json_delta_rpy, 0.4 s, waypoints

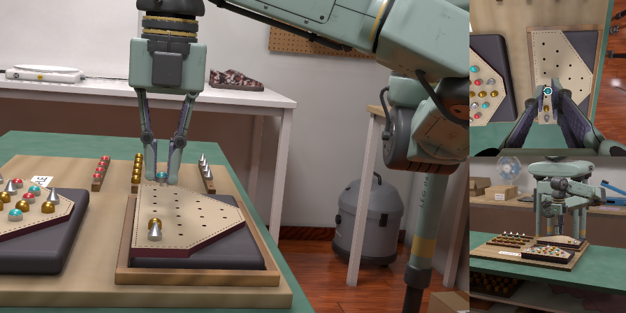R 655 178 108, 0 -1 -100, -100 4 0, 13. Camera 671 789 258, -16 -96 -21, -99 15 9

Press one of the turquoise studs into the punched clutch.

{"arm": {"position": {"x": 5.5, "y": 34.2, "z": -3.0}, "rotation": {"roll": 0.6, "pitch": 0.1, "yaw": -0.3}, "grip": 0.00}}
